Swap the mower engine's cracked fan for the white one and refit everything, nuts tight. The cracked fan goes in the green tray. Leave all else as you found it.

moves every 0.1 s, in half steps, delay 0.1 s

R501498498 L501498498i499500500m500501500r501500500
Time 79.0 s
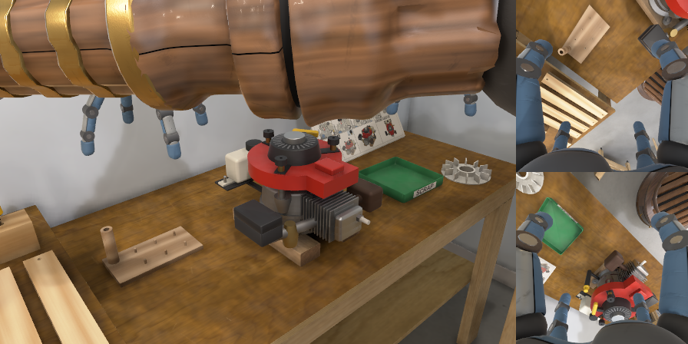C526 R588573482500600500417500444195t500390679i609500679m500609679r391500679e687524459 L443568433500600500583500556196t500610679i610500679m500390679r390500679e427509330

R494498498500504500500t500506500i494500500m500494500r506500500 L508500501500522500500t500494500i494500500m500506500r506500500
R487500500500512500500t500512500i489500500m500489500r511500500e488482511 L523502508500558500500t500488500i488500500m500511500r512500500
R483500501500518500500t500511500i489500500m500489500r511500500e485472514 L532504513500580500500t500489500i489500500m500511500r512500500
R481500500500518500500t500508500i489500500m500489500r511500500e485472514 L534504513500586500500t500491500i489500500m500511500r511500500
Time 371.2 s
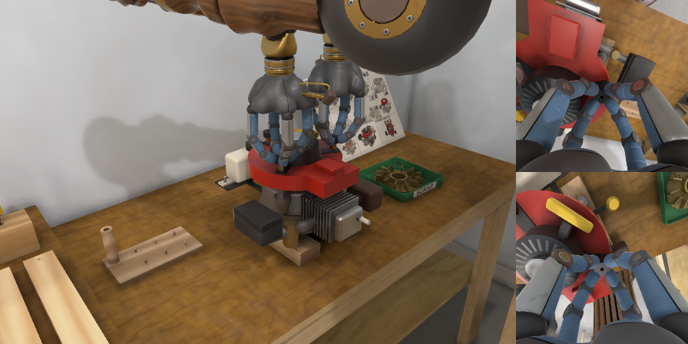C526 R537594484500600500578500437019t500480677i520499677m501519677r481501677e636495502 L505594459500600500510500401020t500520677i520500677m500481677r481501677e430491394

R502496498500588500500e496502501 L500496498500588500500e503498503
R502496498500588500500 L502496498500588500500
R502496498500588500500e496502501 L502496498500588500500e502500502
R500496498500588500500 L500496498500588500500
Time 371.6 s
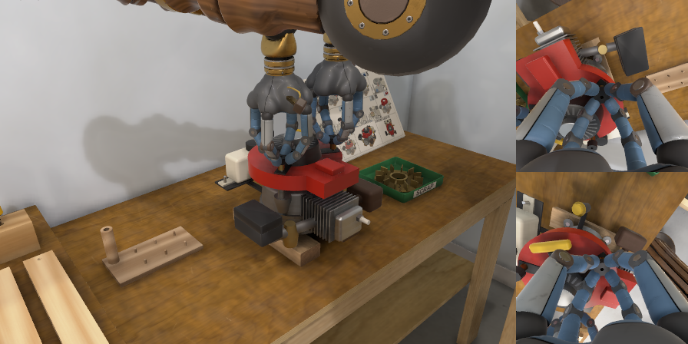C526 R537594484500600500521500402019t500481677i520499677m501519677r481501677e636495502 L505594459500600500445500416019t500519677i520500677m500481677r481501677e430491394

R500496498500588498500 L501496496502588500500e503500503
R502496498500588500500e498504500 L501496496502588500500
R502496498500588500500 L500496498500588500500
R502494498500588500500e496504501 L500496498500586500500e502502502
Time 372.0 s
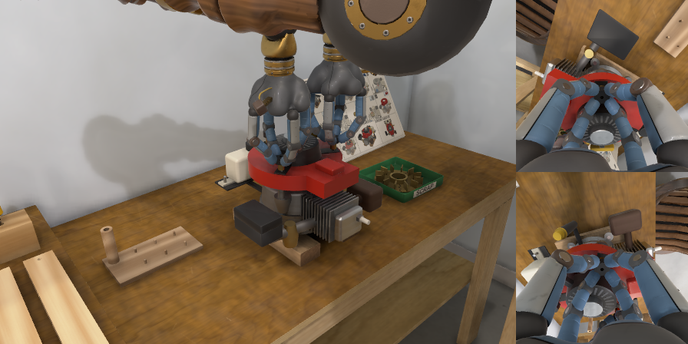C526 R537595484500600500455500411019t500481677i520499677m501520677r481501677e636495502 L505594459500600501405500469019t500519677i520500677m500481677r481501677e430490394

R502496498500588500500 L502496498500586500500
R503496497500588500500e496504501 L500496498500588502500e503500505
R503494497500588500500i467503477m497469479r533497477 L500496498500588500500i466502476r532498478
R500496498500586500500e496504501 L501496496500588500500e500498500
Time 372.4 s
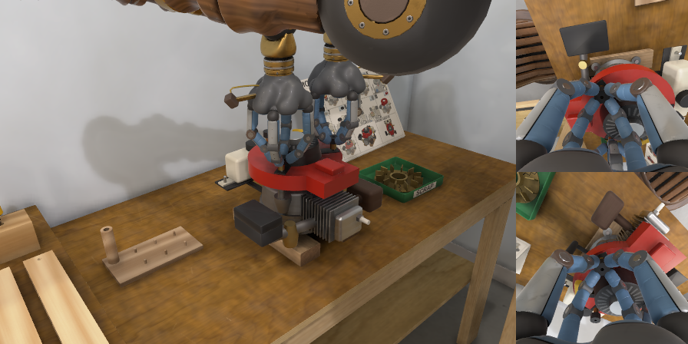C526 R537595484500600500409500460019t500481677i520499677m501520677r481501677e636496502 L505594459500600500407500536019t500519677i520499677m500480677r481501677e430490394

R500496498500586500500 L501496496502588500500
R500496498500588500500e496504501 L500496498502588500500e500500500
R500496498500588500500 L500496498500588500500
R502496498500588500500e498506502 L500496498500588500500e502502502
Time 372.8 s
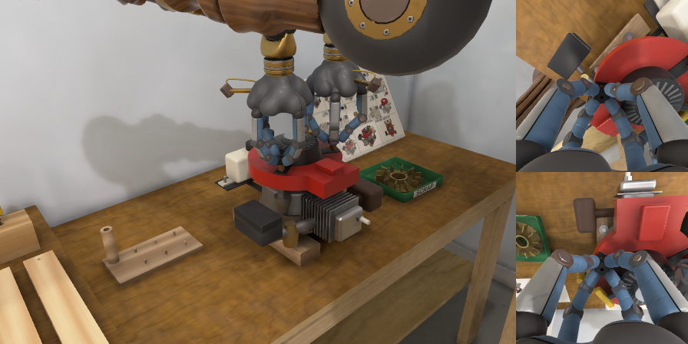C526 R537595484500600500403500526019t500481677i520499677m501520677r481501677e636497503 L505594459501600500450500586019t500519677i520500677m500481677r481500677e430490394

R502496498500588500500 L500496498500588500500
R500496498500582500500e498504500 L500496498500582500500e503498505
R500496498500550500500 L500496498502550500500
R500494498500516500500
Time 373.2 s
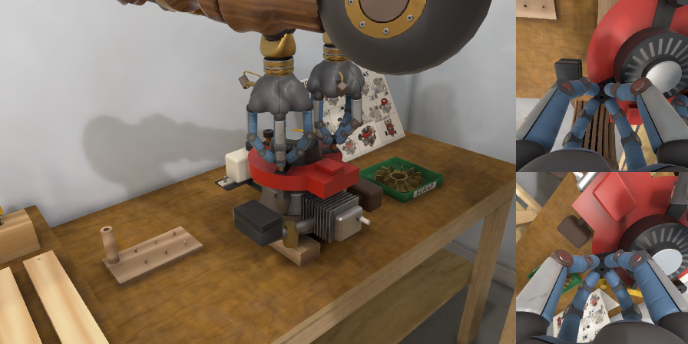C526 R537595484500600500439500580019t500481677i520499677m501519677r481501677e636498503 L505595459501600499514500599019t500519677i520500677m500481677r481500677e430490394

Rm497469479r533496477
hold
hold
hold
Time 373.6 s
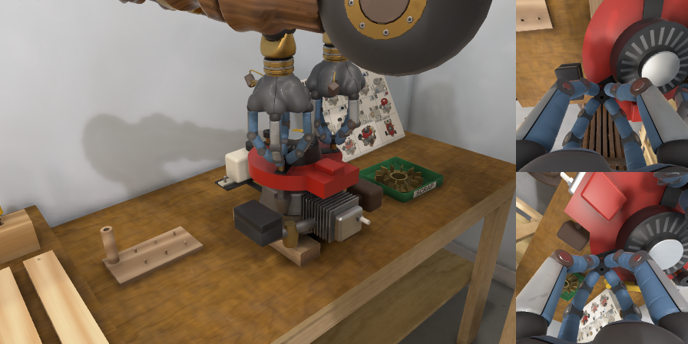C526 R537595484500600500445500584019t500480677i520499677m501519677r481500677e636498503 L505595459501600500520500598019t500519677i520500677m500481677r481500677e430490394

hold
R501492496
hold
Lm502534477r532499479
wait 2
R500490498t500512493i481502489m498482490r520498489 Lt500487492i480501488m501520488r519499489
R500488498500492500500t500501499i498500499m500498499r502500499 L500494498500492500500t500499499i498500499m500502499r502500499
R500482498500460500500t500499500i501500500m500501500r499500500 L500488498500460500500t500501500i501500500m500499500r499500500
R501478496500428500500t500499499i501500499m500501499r499500499e498490500 L500482498500428500500t500501500i501500500m500499500r499500500e503496503
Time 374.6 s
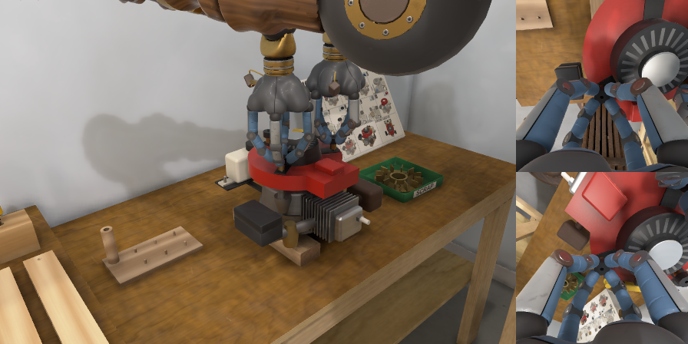C526 R537594484500600500443500582021t500479677i520500678m500520677r480500678e636497503 L505594459501600500518500598021t500520678i520500678m500480677r480500678e430490394

R503484497500416500500t500499499i501500499m500502499r499500499e498490500 L501486496500414500500t500502499i501500499m500499499r499501499e503494503
R502498498500412500500t500497500i504500500m500503500r496500500e496500499 L501494496500412500500i502500499m500498499r498500499e502500502
R500502500500412500500t500496502i505500502m500504502r495500501 L500500498500412500500t500504500i504500500m500496500r496500500
R500500500500412500500t500496502m500504502r496500501e496502501 L500500500500412500500t500504501i504500501m500496501r496500501e502504502
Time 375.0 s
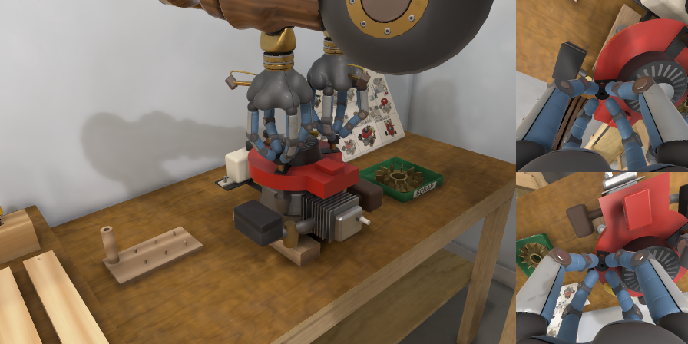C526 R537591484500600500406500535025t500477677i522500677m500522676r478500677e637495502 L505592458501600500458500591025t500522677i522500677m500478677r478500677e430488393

R500500498500412500500i503500502m500504502r497500501 L502500498500414500500t500503502i504500502r496500502
R501498496500412500500e496502501 L503498497500414500500t500502501m500498501e503502505
R501498496500414500500t500499500 L501498496500412500500t500501501
R500498498502414500500i501500500e496500501 L500498498500412500500r499500500e502500502
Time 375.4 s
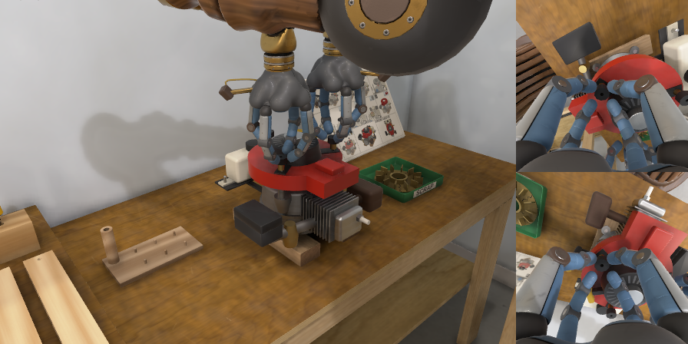C526 R537592484500600500405500468033t500474679i526500679m500526679r474500679e637495502 L505592459500600501411500545033t500526678i526500678m500474678r474500679e430488394

R500500498502412500500 L500498498498412500500
R502498498500412500500e496500499 L500498498498412500500e505500507
R502498498500412500500 L500500498500412500500
R500498498500412500500e496500499 L502498498500414500500e505500507
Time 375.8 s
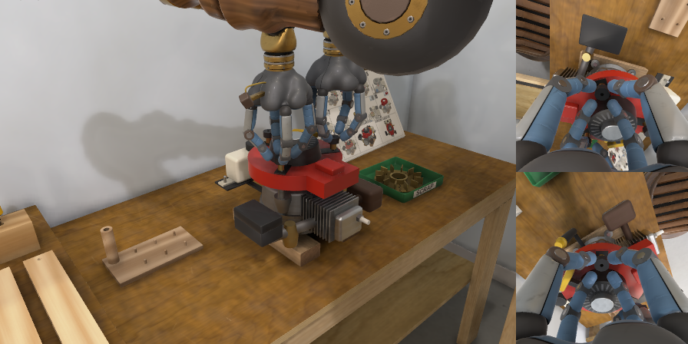C526 R537592484500600500446500416034t500473678i527500679m500527679r473500679e637495502 L505592458500600500402500478034t500527679i527500679m500474678r473500679e430488394

R501498496500414500500 L502498498500414500500
R500498498500414500500e496502499 L500498498500412500500e500502502
R500498498500412500500 L498498498500412500500
R500498498500412500500e496500499 L500498498500412500500e500502502
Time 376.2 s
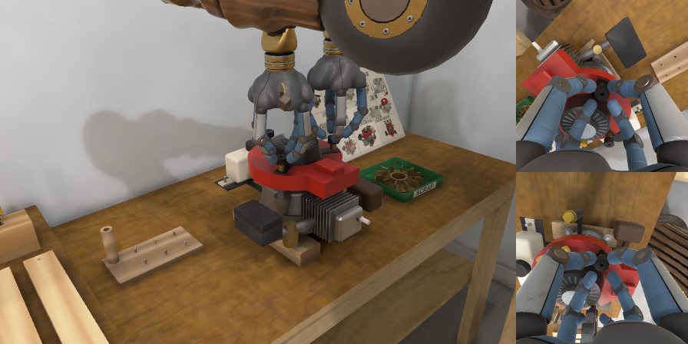C526 R537592484500600500511500401034t500473678i527500679m500527679r473500679e636495502 L505592459500600500438500422034t500527679i527500679m500474678r473500679e430488394

R500498498500412500500 L500498498500412500500
R502498498502412500500e498502500 L500498498500414500500e503500505
R502498498500414502500 L500500498500414500500
R500500498500414500500e498502500 L500500498500412500500e500504502
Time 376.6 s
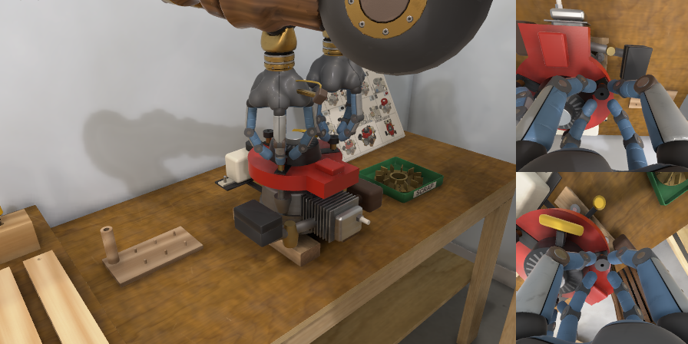C526 R537592484500600500571500430034t500473678i527500679m500527679r473500679e636495502 L505592459500600500501500400034t500527679i527500679m500474678r473500679e430487394

R500508498500412500500 L502506498500412500500
R500512498500418500500t500502500i497500500m500497500r502500500e496508501 L500512498500420500500t500497500i498500500m500501501r503500500e501508504
R500508498500452500500t500508500i491500500m500492500r508500500 L501510496500452500500t500492500i492500500m500507501r508500500
R500500498500492500500t500505500i497500499m500497499r503500499 L502502498502492500500t500496500i497500500m500503500r504500500
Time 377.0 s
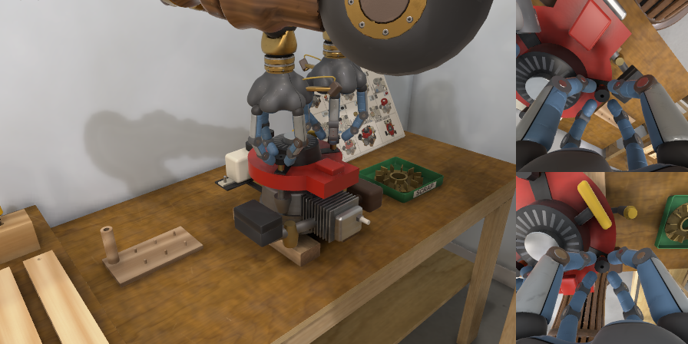C526 R537593484500600500599500488033t500474678i527500679m500526679r473500679e636495502 L505594459500600499562500421033t500526679i527500679m500473679r473500679e431488395

R500498498500538500500t500507497i488500494m500489495r511500495 L502498498502538500500t500493497i488500495m500512495r511500495
R500498498502572500500t500515491i476500485m500476486r523500486e500504500 L500498498500572500500t500485491i477500486m500523486r523500486e500504502
R500498498502586500500t500523485i465501477m500466477r533500478 L500498498500586500500t500476485i466500477m500533477r534500477
R500498498500588500500t500523485i465501476m499466476r534500477e498504500 L500496498500588500500t500476484i466500476m500533476r534499476e503502505
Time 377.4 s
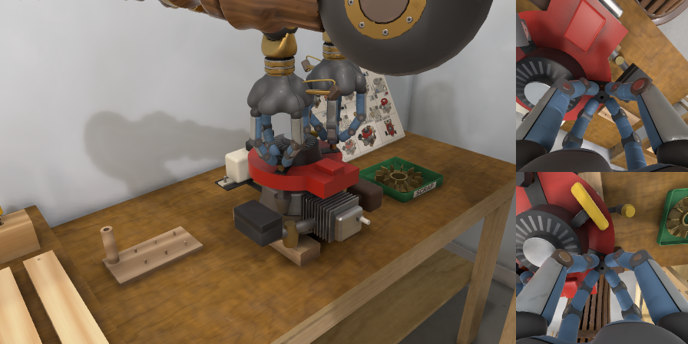C526 R537594484500600500594500467021t500480677i520499677m501520677r480500677e636496502 L505595459500600500543500410021t500520678i520500678m500480678r480501678e431488395

R500498498500588500500i466501477 L500496498500588500500m500532477r533499477
R500496498500588500500r533499478e498504500 L500496498500588500500t500477485e503500505
R500496498500588500500 L500496498500588500500i467501477
R501498496500588500500e498504500 L500496498500588500500e498502500
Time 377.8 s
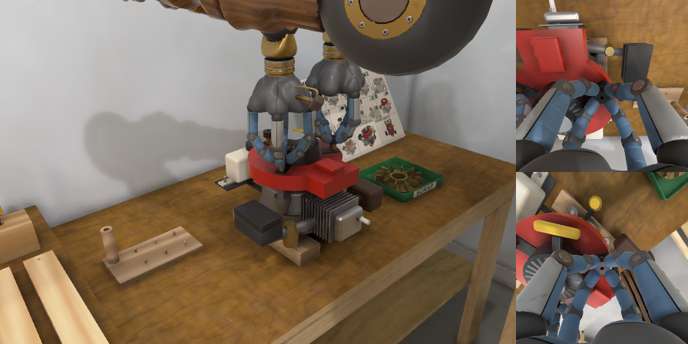C526 R537594484500600500552500415019t500481677i520499677m501520677r481500677e636496502 L505595459500600500476500403019t500519677i519500677m500481677r481500677e431488395

R501498496502588500500 L500496498502588500500
R500498498502588500500e496504501 L500496498502588500500e500500500
R500498498500588500500 L500496498500588500500
R500498498500588500500e496506501 L500496498500588500500e505498505
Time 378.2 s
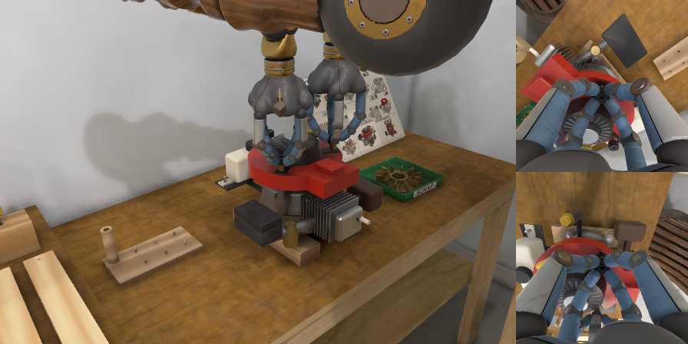C526 R537594484500600500487500401019t500481677i520499677m501519677r481500677e637497503 L505595459500600500420500439019t500519677i519500677m500480677r481500677e430489394

R500498498500588500500 L500496498500586500500
R501498496500588500500i466503477m498467477r533498477e494506501 L500496498500586500500
R500498498500588500500 L500496498500588500500
R500498498500588500500e496506499 L502496498502588500500
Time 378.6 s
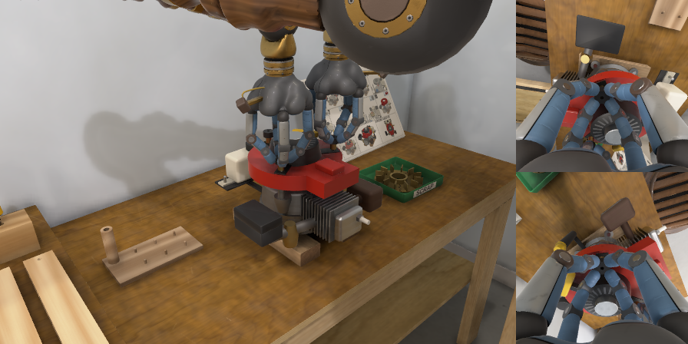C526 R537594484500600500427500431019t500481677i520499677m501519677r481500677e637498503 L505595459500600500400500502019t500519677i519500677m500480677r481500677e430488395

R501498496500588500500 L500494498502588500500e502502500
R500496498500586500500 L500494498500588500500
R500498498500586500500 L502496498500588500500e500498502
R500498498500588500500 L502494498502588500500
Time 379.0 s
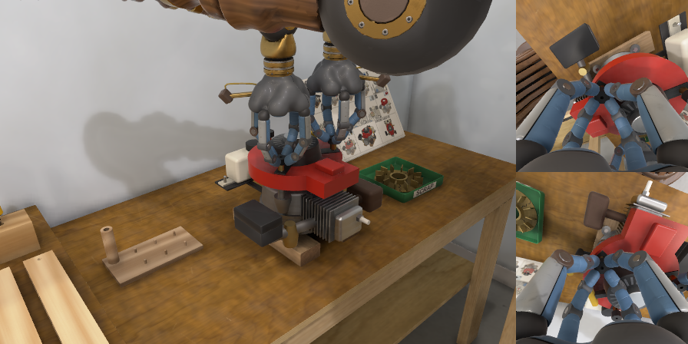C526 R537594484500600500400500492019t500481677i519499677m500519677r481500677e637498503 L505595459500600500424500565019t500519677i519500677m500480677r481500677e430489394

R500498498500588500500e498510500 L500496498502588500500e502502502
R500498498500588502500 L500496498500588500500
R500498498500588502500e500506500 L500496498500588500500e502502502
R500498498500582500500 L500496498500582500500
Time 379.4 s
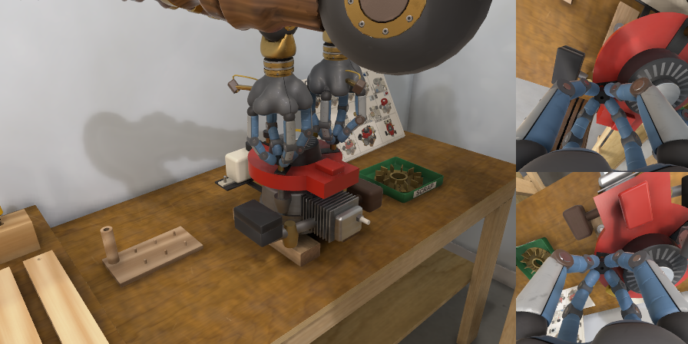C526 R537594484500600500417500556019t500481677i519499677m500519677r481500677e637500503 L505595459500600500482500598019t500519677i519500677m500481677r481500677e430489394

R500498498500550500500 L500496498500550500500
R500498498500516500500
Rt500520488i470502480m499470481r531499479 Lt500480487i470502479m501530480r530499480
Rt500515491i477502486m499477487r524499485 Lt500485491i477502485m501523486r523499486
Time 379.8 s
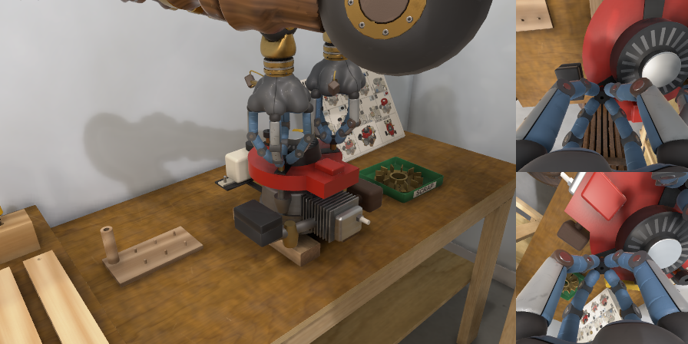C526 R537594484500600500446500584019t500481677i519499677m500519677r481500677e637501503 L505595459500600500521500598019t500519677i519500677m500480677r481500677e430489394

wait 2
R500500498m499477486 Lm500523486
R500502498
L500496498
Rt500518489i473502483m499473483r528499482
Rt500520487i470502480m499470480r531499479
Rt500522486i467502477m499467477r534499476
Rt500512493i482501490m499482490r518499489 Lt500492496i487501494m500512494r512500494
R500500498500498500500t500499500i500500501m500500501r500500501 L500494498t500501500i499500500m500501500r501500500
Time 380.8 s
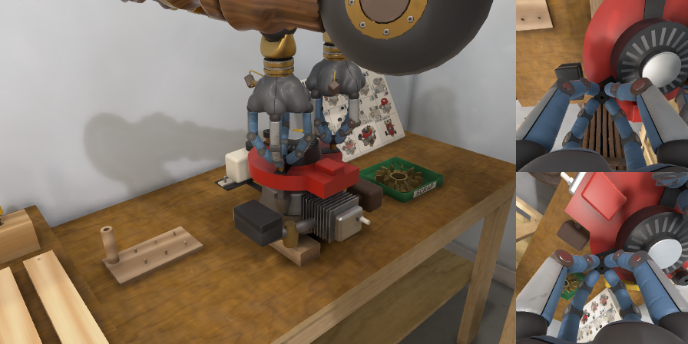C526 R537594484500600500445500584019t500481677i519500677m500519677r481500677e637501503 L505595459500600500520500598020t500520677i520500677m500480677r480500677e430489394

R500496498500478500500i501500500m500501500r499500500 L500490498500478500500i501500500m500499500r499500500e503494503
R501488496500442500500t500499500i502500500m500502500r499500500e498490500 L500484498500442500500t500501499i501500499m500499499r499500499e502490500
R501486496500420500500t500499499i502500499m500502499r499501499e498488500 L502484498500420500500t500501499i502500499m500499499r499500499e498492498
R500492498500414500500t500498499i502500499m500502499r498501499e498494500 L501490496500412500500t500502499i502500499m500498499r498500499e500498500
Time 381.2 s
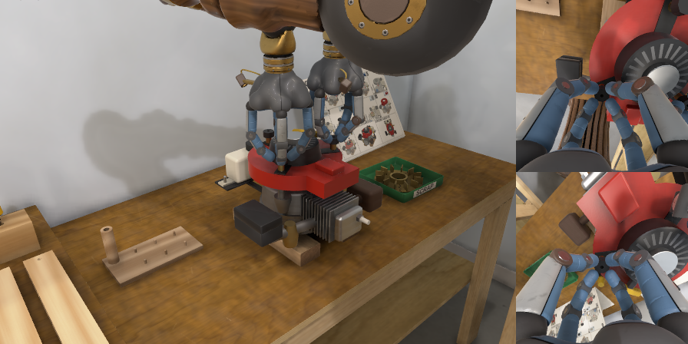C526 R537592484500600500423500564023t500479677i522500678m500521678r479499678e637499503 L505593459501600500491500600024t500522677i521501678m501478678r478500678e430488394

R500498498500412500500t500497500i504500500m500504500r496500500e496500499 L501498496500412500500t500503500i503500500m500497500r497500500e502500502
R500498498500412500500t500497502i504500501m500504501r496500501 L500500498500412500500t500503501i503500501m500496501r496500501
R500498498500412500500t500497502r496500502e496500501 L500498498500412500500t500503501i503500501e502502502
R500498498500412500500m500502501 L500498498500412500500t500502501i503500501m499497501
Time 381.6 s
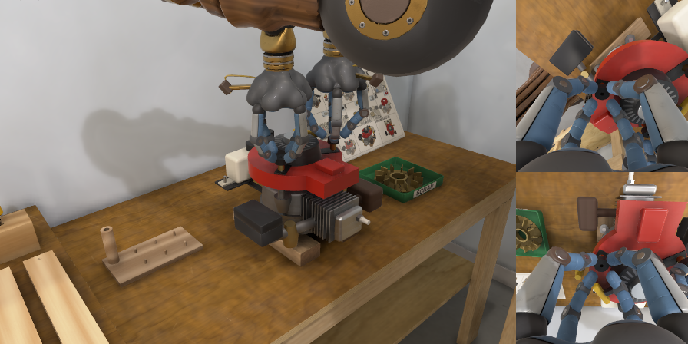C526 R537592484500600500400500502030t500475678i525500678m500525678r475500678e637498503 L505592458501600500430500572030t500525678i524501678m501475678r475500678e430487394

R503498497500412500500e496498501 L500498498500414502500r498500501e505502507
R502498498500412500500t500499500i501500500 L500500498500414500500t500501501e507498508
R500498498500412500500 L502498498500412500500
R500500498500414500500m500501500e494502501 L502498498500412500500e503502505
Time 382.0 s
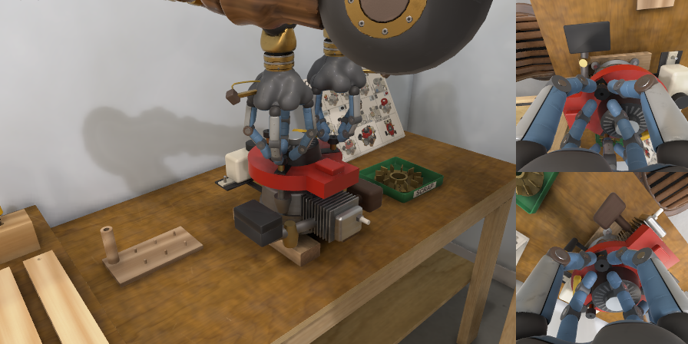C526 R537592484500600500421500438033t500473679i527500678m500526679r473500679e637497502 L505592459500600501401500512034t500527679i527501678m500473678r473500679e431486394

R500498498502414500500 L500498498500412500500
R500498498502412500500e496498501 L500500498500412500500e503502505
R500498498500412500500 L500500498500412500500
R502498498500412500500e496500501 L500498498500414500500e502500502
